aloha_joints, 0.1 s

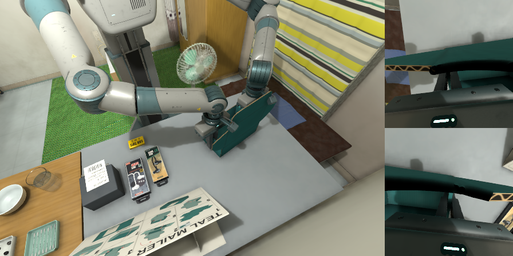R joints 68 8 -94 71 70 -77 66, 628 22 26, 0 -1 -100, 1 -100 1, 10. L joints 65 36 -88 86 69 -77 53, 628 232 33, 0 2 -100, 1 -100 -2, 9. Torso joints 784. Base. Camera 917 -241 661, -51 31 -80, 58 81 -6
[1.131, 0.626, -1.534, 1.504, 1.209, -1.344, 0.930, 0.07, 1.180, 0.131, -1.640, 1.238, 1.227, -1.339, 1.149, 0.07, 0.784, 0.000, 0.000, 0.000]

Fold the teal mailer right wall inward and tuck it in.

[1.136, 0.615, -1.544, 1.500, 1.196, -1.362, 0.943, 0.00, 1.171, 0.122, -1.644, 1.213, 1.229, -1.335, 1.145, 0.07, 0.784, 0.000, 0.000, 0.000]
